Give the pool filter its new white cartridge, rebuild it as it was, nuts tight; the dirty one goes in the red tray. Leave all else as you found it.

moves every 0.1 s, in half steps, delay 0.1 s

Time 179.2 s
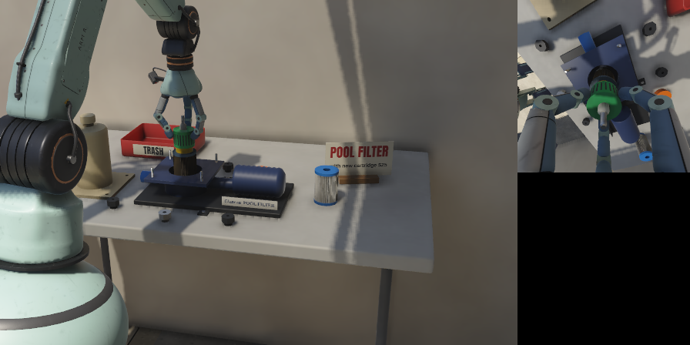C523 R455618602500600500592500539048t500469647i528516646m472516646e429510533

Rt500504499i496497499m504497499
Rt500509497i490494496m510494496
Rt500515495i484491493m516491493
Ri484491493m516491493
hold
R500492500
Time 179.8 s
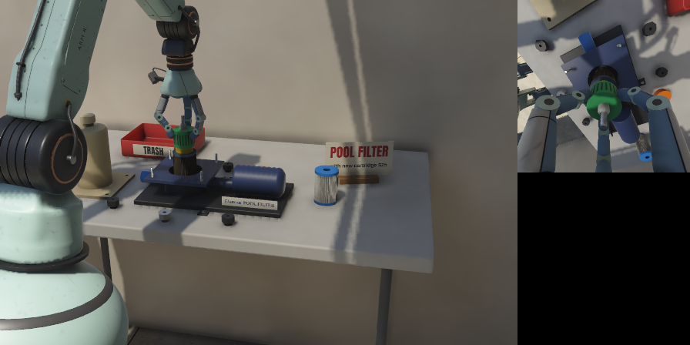C523 R455618602500600500592500539044t500471646i526515646m474515646e429510533

R500480500
R500460500
R502442501
R500424500
R500410503
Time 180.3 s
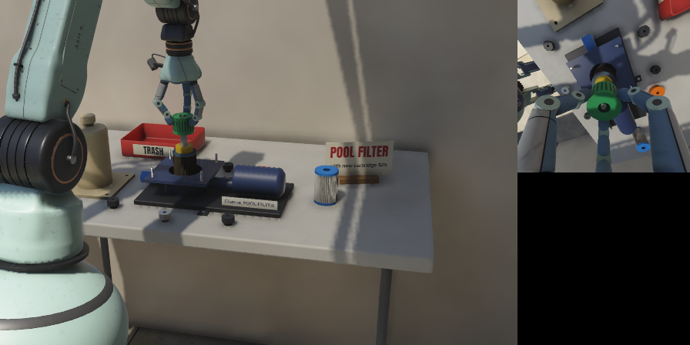C523 R455608602500600500592500539044t500471646i526515646m474515646e428508530

R491424513500492500500
R479454527500480500500
R465500546499474502500
R455540564499472502500
R448562571500472500500
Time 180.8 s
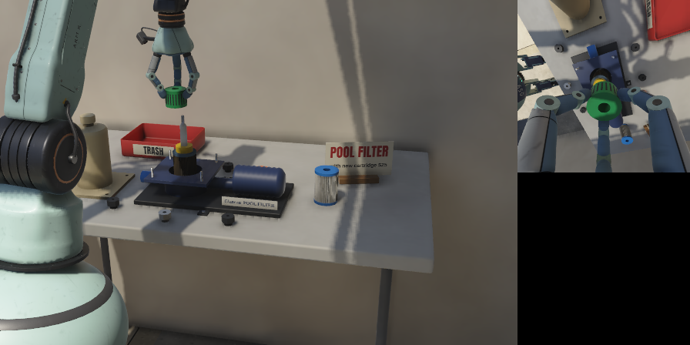C523 R450597609500600500586500552044t500471646i526516646m474515646e426507529

R447568570500474500500
R449570564502474501500i486490494
R453574563503472500500
R457578558503472500500
R457584555502474501500
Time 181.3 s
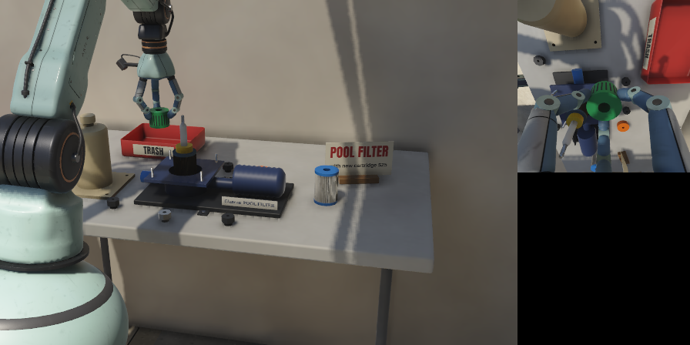C523 R436616628500600500569500572044t500471646i526515646m474515646e425519547

R461586551502474501500
R462590549502472501500
R471586539501476498500
R478582528501478498500
R488568516502486501500
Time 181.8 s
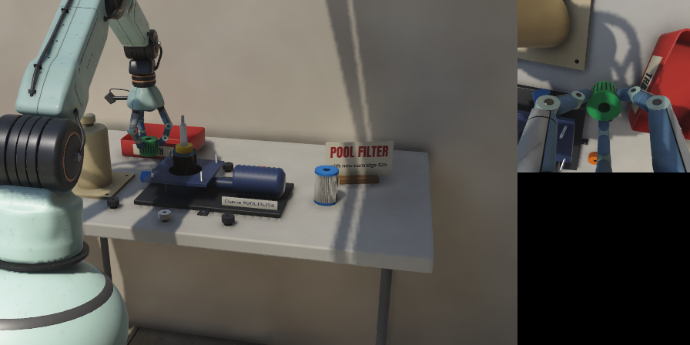C523 R427639640501600499550500587044t500471646i526515646m474515646e422535563

R498548506502494501500
R501530498
R501516498t500511496i487492495m513492495
Rt500505498i495497498m506497498
R500500500t500499500i501500500m499500500
